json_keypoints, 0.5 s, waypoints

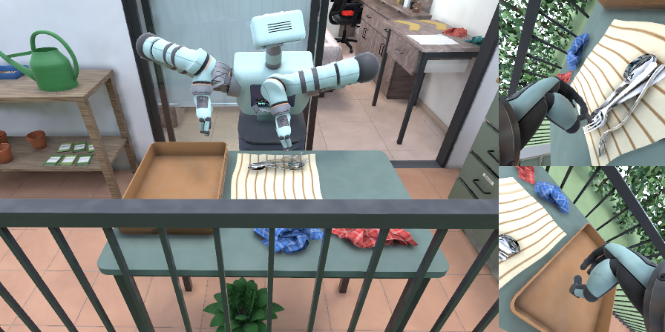R 558 -214 972, -13 0 -99, 99 0 -13, 7, tips 15 25 91, 15 54 92, 6 36 62. L 540 36 894, -3 24 -97, -99 -12 0, 0, tips 15 -32 90, 16 -41 92, 6 -37 56. Base. Camera 1416 -46 1468, -81 -4 -59, -3 100 -2
{"right": {"points": [574.3, -214.6, 1091.2, 544.8, -214.4, 974.0, 571.8, -214.4, 970.4], "thumb": [14.7, 25.1, 90.7], "index": [14.6, 53.6, 91.9], "middle": [5.7, 36.4, 62.0]}, "left": {"points": [543.7, 7.5, 1010.2, 530.0, 34.5, 893.7, 549.8, 36.9, 893.6], "thumb": [14.7, -32.3, 90.3], "index": [16.1, -41.5, 91.6], "middle": [5.8, -37.1, 56.1]}, "base": [0.0, 0.0, 0.000]}

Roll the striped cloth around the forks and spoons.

{"right": {"points": [574.4, -213.2, 1091.4, 544.5, -213.2, 974.4, 572.3, -213.3, 970.6], "thumb": [14.7, 24.9, 90.7], "index": [14.2, 53.6, 91.9], "middle": [5.7, 36.4, 62.1]}, "left": {"points": [504.1, 111.9, 1022.2, 487.7, 112.6, 902.9, 508.3, 112.5, 901.8], "thumb": [14.9, -33.6, 90.0], "index": [16.1, -40.5, 90.6], "middle": [5.7, -37.2, 56.4]}}
